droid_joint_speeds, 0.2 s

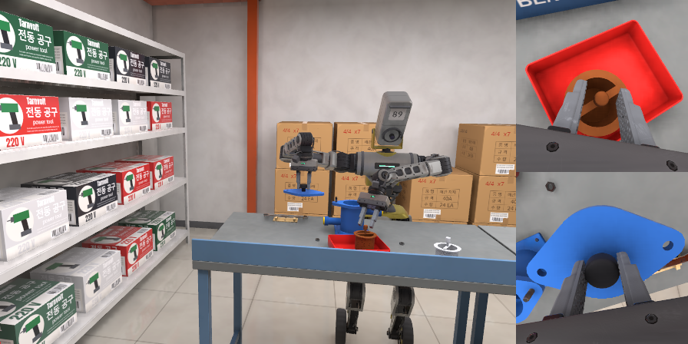R joints 115 67 -94 93 -79 108 -147, 423 -385 1048, 0 0 -100, -12 -99 0, 33. L joints 99 -4 -103 63 76 -53 -131, 602 -125 953, 56 -28 -78, -45 -89 0, 34. Torso joints 355. Base. Camera 2009 -240 1384, -96 -21 -17, -22 98 1

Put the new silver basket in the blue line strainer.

[0.00, 0.00, 0.00, 0.00, 0.00, 0.00, 0.00, 1.00, 0.14, 0.04, 0.15, -0.01, 0.15, -0.17, -0.13, 0.69, 0.000, 0.000, 0.000, 0.00]
